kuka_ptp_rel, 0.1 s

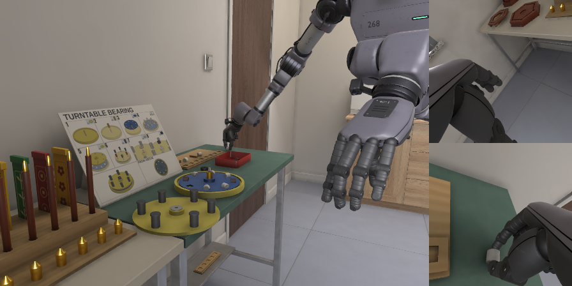R joints -43 51 53 18 -27 114, 0 -808 22, 0 -1 -100, -21 -98 0, 6, tips 15 31 124, 22 61 126, 5 43 74, -11 40 66, -27 37 59. L joints 23 -12 88 -12 -74 0, 603 194 204, 0 0 -100, -100 0 0, 96, tips 15 12 123, 26 -105 124, 5 -106 125, -16 -106 122, -40 -102 103. Torso joints 573. Base. Camera 1047 419 360, -60 -78 -19, -79 61 1

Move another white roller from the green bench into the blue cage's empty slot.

R: PTP_REL {A1 -3.30, A2 1.75, A3 2.83, A4 0.32, A5 -0.42, A6 2.91}
R: GRIP(0.0)
R: SET_thumb({thumb_x 0.9, thumb_y 4.2, thumb_z -0.8})
R: SET_index({index_x -0.2, index_y -3.6, index_z -1.5})
R: SET_ring({ring_x 0.1, ring_y 0.0, ring_z -1.1})
R: SET_little({little_x 0.2, little_y 0.1, little_z -1.1})
L: PTP_REL {A1 -0.03, A2 -0.09, A3 -0.01, A4 -0.06, A5 0.03, A6 0.02}
